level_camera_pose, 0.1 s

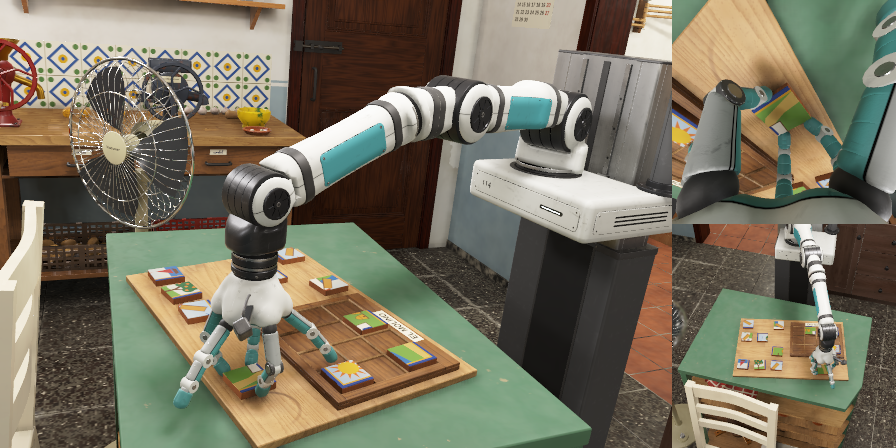R -82 471 731, -1 100 -1, -59 0 80, 55, tips 0 -36 147, 112 -36 129, 21 28 146, -20 28 146, -112 -36 129. Base. Camera 500, 3 32 95, 100 -8 0
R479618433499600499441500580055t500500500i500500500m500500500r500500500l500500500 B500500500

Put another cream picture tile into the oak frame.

R479616433499600499441500580040t500513495m496490496r504490496
